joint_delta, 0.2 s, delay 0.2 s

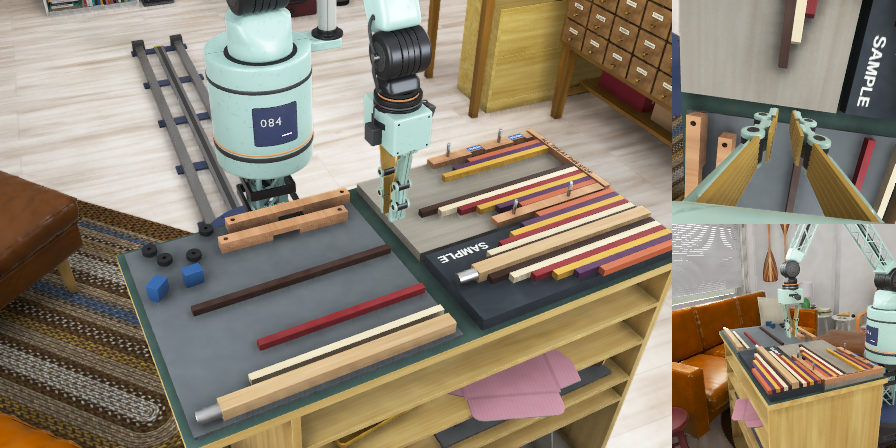R joints -6 38 116 3 27 -91, 708 75 85, -1 2 -100, 100 8 -1, 20. Torso joints 100. Camera 1735 -456 927, -74 29 -61, 37 93 0

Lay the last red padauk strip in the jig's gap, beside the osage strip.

R570524435477535451500
